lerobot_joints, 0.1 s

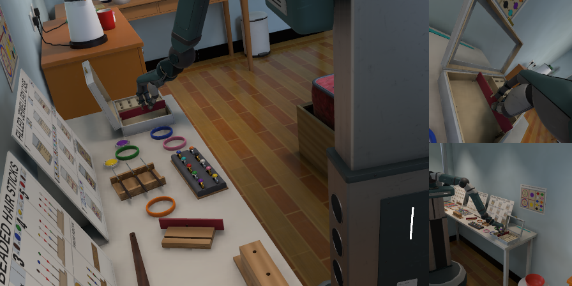R joints -47 91 63 -26 2, 519 518 51, 16 20 -97, 68 69 26, 0, tips 16 38 124, 21 59 126, 3 45 126. Torso joints 881. Base. Camera -865 408 615, 88 -5 -47, -13 -98 -14
{"j1.pos": -47.1, "j2.pos": 90.5, "j3.pos": 63.4, "j4.pos": -26.0, "j5.pos": 1.9, "grip.pos": 0, "thumb_x.pos": 16.0, "thumb_y.pos": 37.8, "thumb_z.pos": 123.9, "index_x.pos": 21.1, "index_y.pos": 59.4, "index_z.pos": 125.6, "middle_x.pos": 2.7, "middle_y.pos": 44.9, "middle_z.pos": 125.8, "t1.pos": 881.2, "forward.pos": 0.0, "left.pos": 0.0, "turn_left.pos": 0.0}

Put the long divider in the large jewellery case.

{"j1.pos": -47.1, "j2.pos": 92.1, "j3.pos": 61.8, "j4.pos": -26.0, "j5.pos": 2.0, "grip.pos": 0, "thumb_x.pos": 13.5, "thumb_y.pos": 51.8, "thumb_z.pos": 118.7, "index_x.pos": 21.1, "index_y.pos": 56.2, "index_z.pos": 124.6, "middle_x.pos": 5.6, "middle_y.pos": 36.5, "middle_z.pos": 120.4, "t1.pos": 881.1, "forward.pos": 0.0, "left.pos": 0.0, "turn_left.pos": 0.0}
